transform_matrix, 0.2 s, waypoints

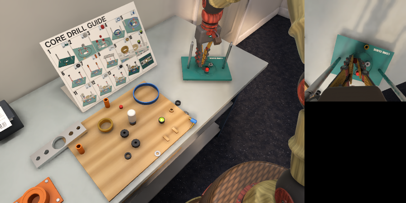R 566 -388 50, 1 -1 -100, -42 -91 1, 13. Camera 170 294 700, 46 -42 -78, -69 -72 -1
matrix: 0.906 -0.423 0.008 0.566 -0.423 -0.906 -0.012 -0.388 0.012 0.007 -1.000 0.050; gripper: 0.013

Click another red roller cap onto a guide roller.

matrix: 0.906 -0.423 0.007 0.565 -0.422 -0.906 -0.011 -0.386 0.010 0.007 -1.000 0.042; gripper: 0.007
